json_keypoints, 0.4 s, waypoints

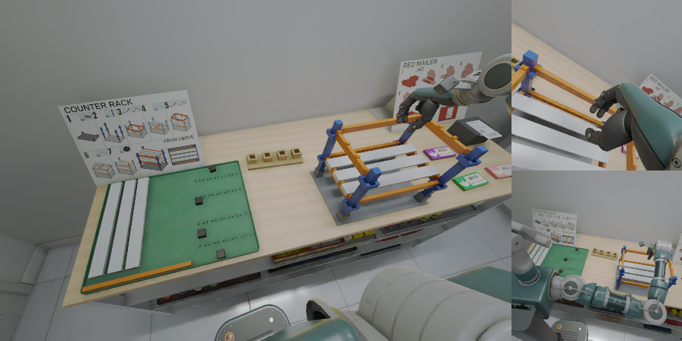R 416 -592 1160, 2 1 -100, 98 -22 2, 26, tips 15 27 124, 24 68 126, 6 67 125, -10 40 66, -21 39 60. Base. Head -19 52. Camera 124 -37 1531, 58 -19 -79, -32 -95 -1
{"arm": {"points": [413.1, -593.7, 1280.1, 393.3, -587.3, 1159.8, 437.8, -597.3, 1160.6], "thumb": [15.4, 26.8, 124.2], "index": [24.1, 67.7, 125.9], "middle": [6.5, 67.1, 125.3], "ring": [-9.9, 40.3, 65.8], "little": [-21.3, 38.9, 59.6]}, "base": [0.0, 0.0, 0.000], "head": [-0.331, 0.905]}

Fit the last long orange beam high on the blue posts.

{"arm": {"points": [411.6, -592.1, 1281.4, 391.9, -585.8, 1161.0, 436.4, -595.8, 1161.8], "thumb": [15.6, 26.7, 124.2], "middle": [6.4, 67.1, 125.3], "ring": [-10.0, 39.5, 65.8], "little": [-21.0, 38.9, 59.5]}, "base": [-22.9, 99.4, -0.173], "head": [-0.337, 0.900]}
